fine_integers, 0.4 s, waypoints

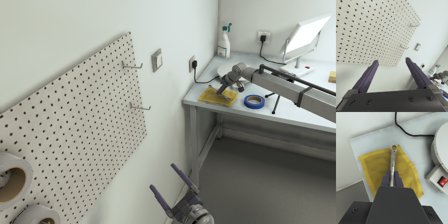R 933 -539 917, 52 -22 -83, -39 -92 0, 13. L 769 314 1132, 90 -43 7, -41 -77 50, 80. Camera 438 744 1765, 46 -67 -58, -85 -52 -7
93324,-53903,91707,28379,-5709,8691,1262,76931,31415,113206,17700,643,16877,7969

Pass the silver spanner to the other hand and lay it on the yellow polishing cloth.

93446,-53943,89948,29243,-5897,6587,0,76913,31423,113233,17705,643,16873,7969
